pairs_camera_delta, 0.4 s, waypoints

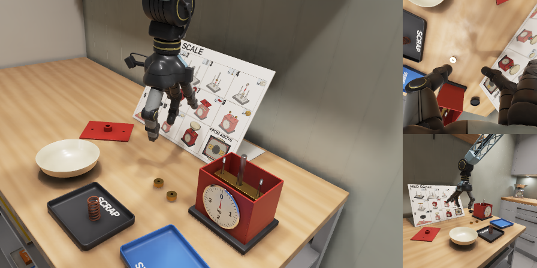R -92 -28 798, -9 87 49, 37 -43 83, 66, tips 0 -52 176, 30 123 159, 0 37 179, -30 121 161. Camera 514, 9 -87 -49

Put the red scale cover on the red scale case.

position x=-73 y=-13 z=+70 rotation rx=+0.5 ry=-7.5 rz=-4.3 grip=-24 thumb thumb_x=+0 thumb_y=+17 thumb_z=+0 index index_x=+0 index_y=+2 index_z=-1 middle middle_x=+0 middle_y=-8 middle_z=+0 ring ring_x=+0 ring_y=+3 ring_z=-3
